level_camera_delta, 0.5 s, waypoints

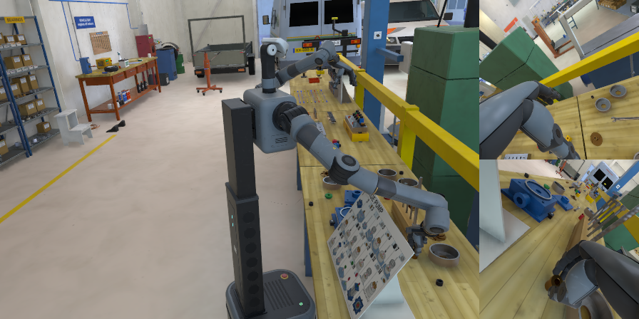R 621 893 1137, 0 100 -1, 11 1 99, 20, tips 17 25 123, 25 62 125, 6 62 125, -13 40 66. L 536 390 1895, 0 100 0, -96 0 -27, 96, tips 17 13 122, 29 -106 123, 6 -107 125, -18 -107 121. Base. Camera 933, -3 38 92, 100 7 0

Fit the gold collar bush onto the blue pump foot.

R500478500500500500480t505541481i498480492m500482491r500500495 B500500500
